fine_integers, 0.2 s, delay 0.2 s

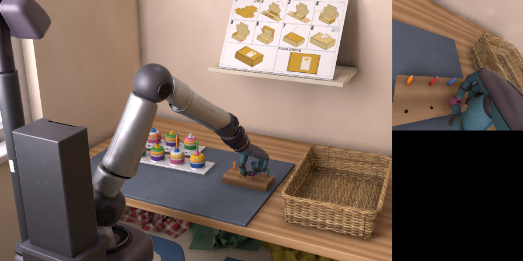R 556 -212 49, 0 0 -100, 84 -54 0, 2, tips 18 34 106, 19 57 108, 6 44 68, -10 41 61, -22 40 55. Camera -892 -821 830, 81 46 -37, 49 -87 -2
55648,-21159,4902,-27566,-15008,-48,153,1775,3385,10626,1891,5710,10767,641,4366,6841,-978,4092,6110,-2160,4001,5525

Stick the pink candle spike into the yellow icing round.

56832,-16847,11019,-27028,-15952,-30,21,1811,3555,10485,1930,5441,10644,637,4366,6880,-988,4079,6117,-2131,4000,5562
